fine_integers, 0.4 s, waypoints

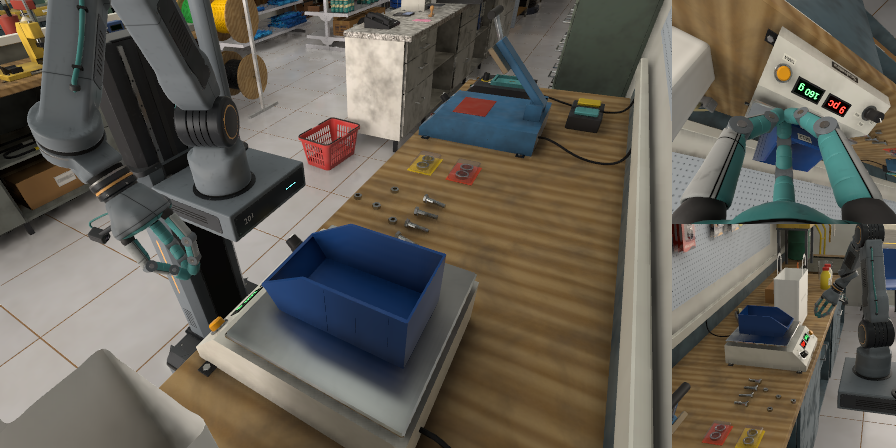R 342 -338 181, 53 5 -85, 0 100 6, 0, tips 0 -7 147, 6 4 147, -7 4 147. Camera 799 -582 603, -44 66 -61, 85 52 -5
34177,-33778,18063,263,25861,826,0,0,-699,14703,622,393,14729,-694,414,14697

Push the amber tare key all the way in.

34481,-34653,10957,36,24801,59,0,0,-257,14525,-14,8,14385,-162,124,14442
